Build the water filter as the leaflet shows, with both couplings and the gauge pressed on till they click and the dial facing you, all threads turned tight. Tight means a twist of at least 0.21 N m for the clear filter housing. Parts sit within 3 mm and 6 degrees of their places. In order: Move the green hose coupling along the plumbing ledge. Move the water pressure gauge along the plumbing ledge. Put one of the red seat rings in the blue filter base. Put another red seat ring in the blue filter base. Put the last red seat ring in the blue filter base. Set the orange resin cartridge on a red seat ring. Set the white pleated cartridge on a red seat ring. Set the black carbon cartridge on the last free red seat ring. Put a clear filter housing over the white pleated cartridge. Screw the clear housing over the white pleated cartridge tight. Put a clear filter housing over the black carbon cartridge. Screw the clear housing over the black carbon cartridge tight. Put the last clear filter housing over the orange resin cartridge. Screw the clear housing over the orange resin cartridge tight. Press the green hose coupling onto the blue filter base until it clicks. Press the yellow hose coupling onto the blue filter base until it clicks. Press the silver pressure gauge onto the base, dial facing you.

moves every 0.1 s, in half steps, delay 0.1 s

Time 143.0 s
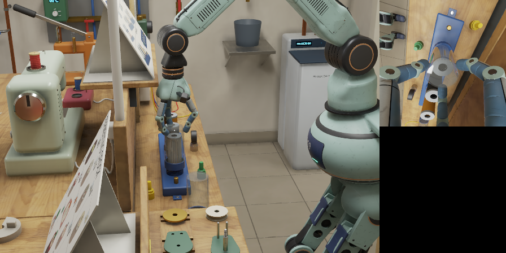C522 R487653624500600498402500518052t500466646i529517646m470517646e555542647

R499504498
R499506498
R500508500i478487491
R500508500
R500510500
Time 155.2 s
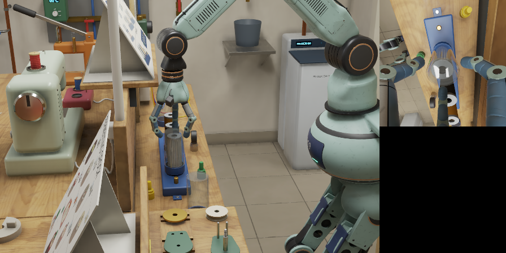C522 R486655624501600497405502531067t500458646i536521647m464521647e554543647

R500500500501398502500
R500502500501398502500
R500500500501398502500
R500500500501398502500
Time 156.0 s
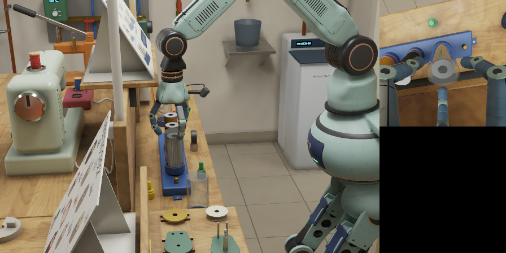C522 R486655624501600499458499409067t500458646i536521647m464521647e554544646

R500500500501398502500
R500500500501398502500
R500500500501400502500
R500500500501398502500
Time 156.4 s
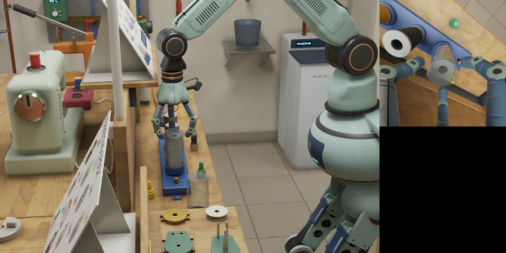C522 R486655624500600499541499409067t500458646i536521647m464521647e554544646

R500500500499398503500
R500500500499398503500
R500500500501398502500
R500500500501398502500
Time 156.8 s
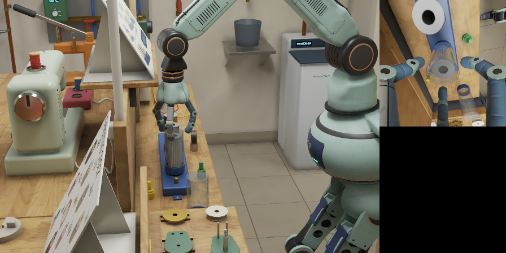C522 R486655624500600499589500454067t500458646i536521647m464521647e554543646

R500502500501408502500
R500508500500432500500
R500510500500458500500
R500506500
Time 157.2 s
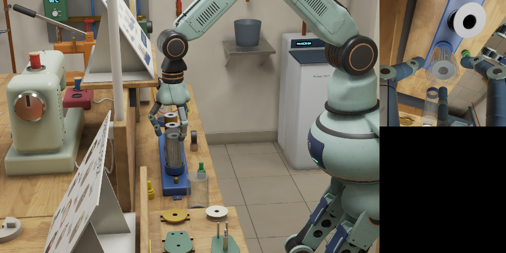C522 R486657624500600499600500504067t500458646i536521647m464521647e554544646

hold
R500500500500500500500
Rt500509500i492495500m509495500
Rt500503500i495497499m505497499
Ri498499500m502498500
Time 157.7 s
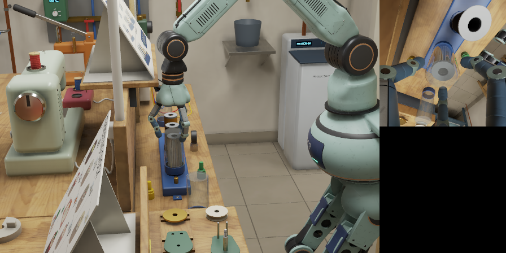C522 R486657624500600499600500506059t500462647i533519647m468519647e554544646

Rt500505500i496498500m505497500
Rt500505500m500499500
hold
Rt500504499i495497499m507496498
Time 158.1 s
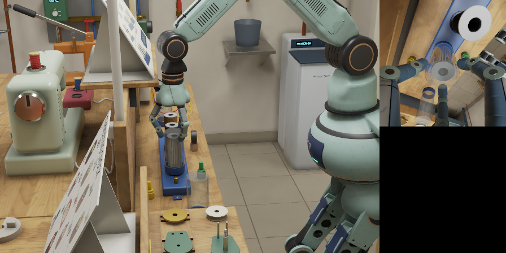C522 R486657624500600499600500506054t500465647i530517647m470517647e554544646

Rt500512496i485491495m518490494
Rt500519493i477486490m526485489
Rt500520493i475486489m526485488
R500500500500516500500
R500500500500558500500i476486489
R500500500499594498500
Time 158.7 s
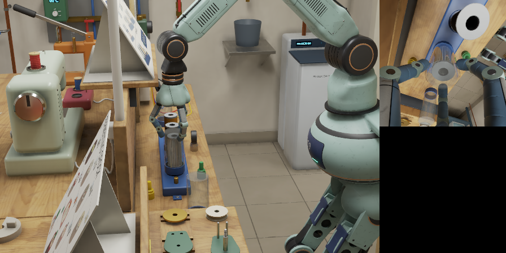C522 R486657624500600499599500487051t500466646i529517646m471517646e554544646

R500500500499608498500
R500500500499608498500
R500500500501608497500
R501500502501608497500
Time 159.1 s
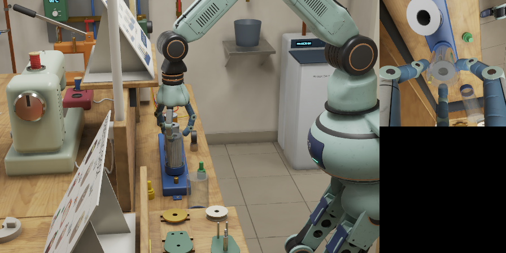C522 R486657624500600499560499420051t500466646i529516646m472517646e554544646

R501500502499610498500
R501500502499608498500
R500500500498606497500
R500500500498608497500
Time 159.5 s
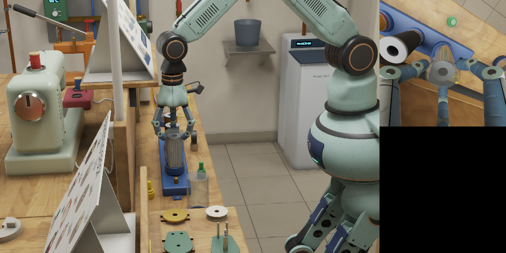C522 R486657624501600499473499404051t500466646i529516646m472517646e553544646

R501500502499610498500
R501500502499610498500i475487488
R502500499498610497500m524484488
R500500500498608497500
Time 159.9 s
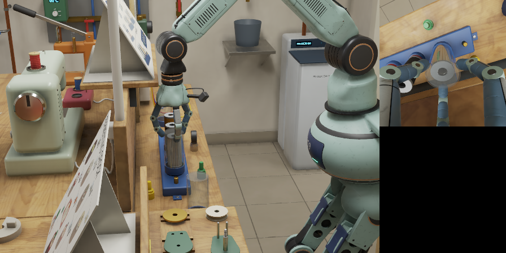C522 R486657624501600498416500446051t500467646i529517646m472517646e553545646

R500500500499608498500
R502500499499610498500
R502500499499608498500
R500500500499608498500
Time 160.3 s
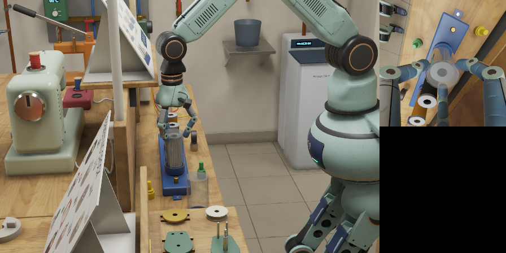C522 R486657624501600498406502533051t500466646i529517646m472517646e553545646

R500500500497608499500
R500500500497608499500
R500498500499608498500
R500498500499610498500m523485489
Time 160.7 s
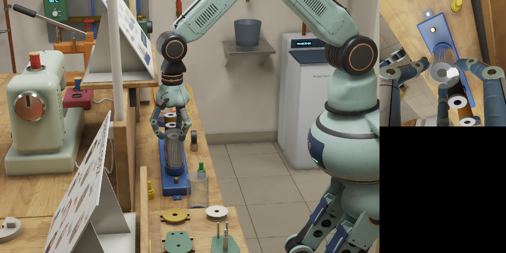C522 R486658624501600498450502587051t500466646i529517646m472517646e553544646

R502500499499610498500
R502500499499592498500
R500498500498550501500
hold
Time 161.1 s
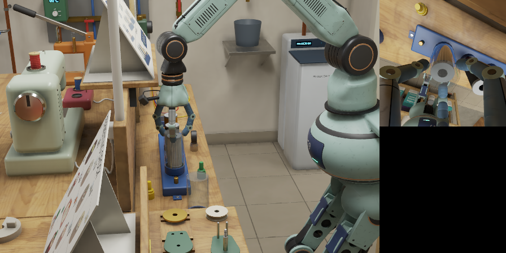C522 R486658624500600497510503599051t500466646i529516646m471517646e553544647

R500498500500502500500
hold
hold
hold
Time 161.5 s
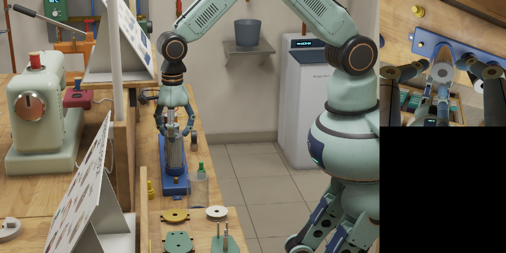C522 R486658624500600498511502599053t500465646i530517646m470517646e553544647

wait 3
Rt500512496i484492494m515491495
Rt500502499i497499499m503498499
Rt500498500i501501500m499501500
Rt500496500i503502500m497502500
R500498500t500494500i506503500m494503500
Rt500494500i506503500m494503500
Rt500497500i504502500m496502500
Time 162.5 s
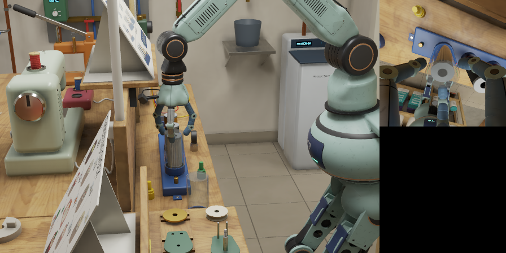C522 R486657624500600497511503599064t500459646i535520646m466520646e554544647

hold
R500498500500494500500
R502492499500480500500
R500490500499458503500
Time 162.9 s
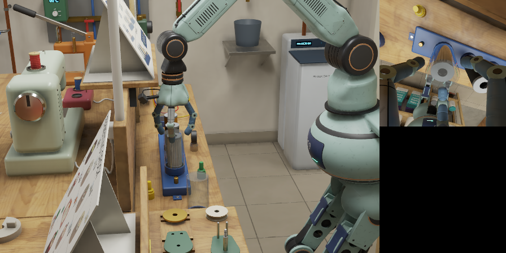C522 R486656624500600497505503600067t500458646i536520646m464520646e554544647

R500494500499428503500
R500498500501406502500
R500500500501400502500
R500500500501398502500
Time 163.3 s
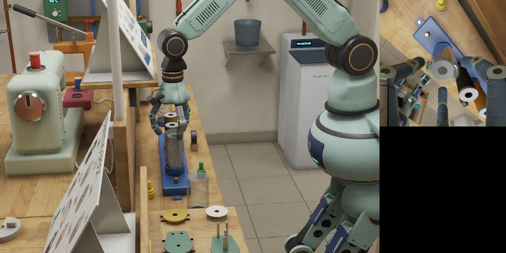C522 R486656624500600497445502584067t500458646i536520646m464520646e554543647

R500500500501398502500
R500500500501396502500
R500502500499398503500
R500500500499398503500
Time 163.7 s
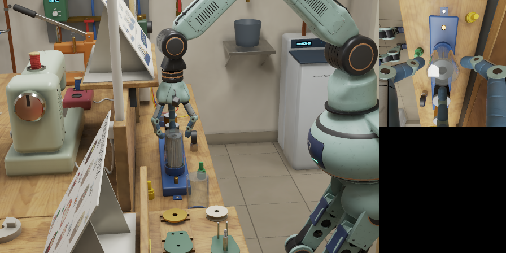C522 R486656624500600497402501521067t500458646i536520646m464520646e554544647

R500500500501400502500
R500500500501398502500
R500500500501398502500
R500500500501398502500
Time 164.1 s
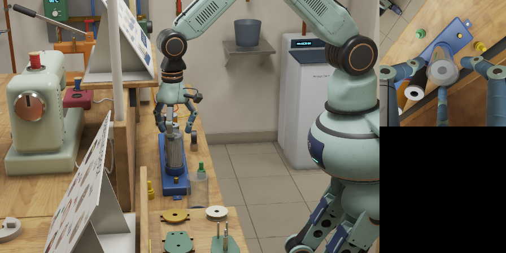C522 R486656624501600498414499448067t500458646i536520646m464520646e554544647

R500500500501396502500
R500500500499398503500
R500500500499398503500
R500500500501398502500
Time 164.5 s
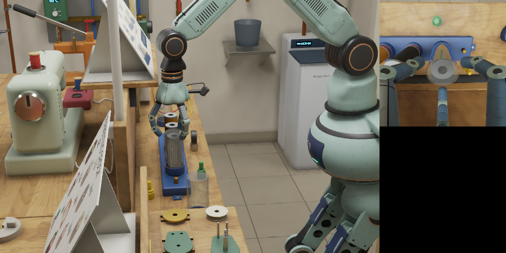C522 R486656624501600498475498403067t500458646i536520646m464520646e554544647

R500500500501398502500
R500500500499400503500
R500500500499398503500
R500500500502396503500
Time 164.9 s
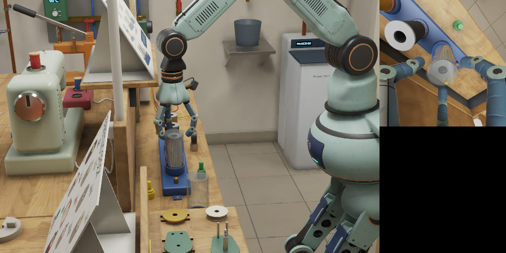C522 R486656624501600498549498413067t500458646i536520646m464520646e554544647

R500500500502398503500
R500500500501400502500
R500500500499398503500
R500502500499408503500
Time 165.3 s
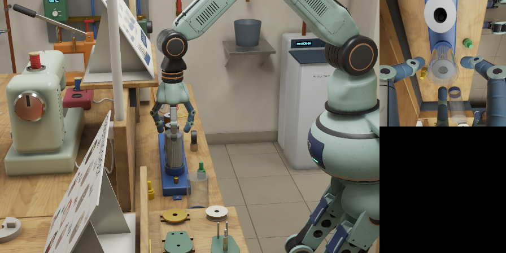C522 R486656624500600498596499471067t500458646i536520646m464520646e554544647

R500508500501432502500
R500510500500458500500
R500506500500482500500
hold
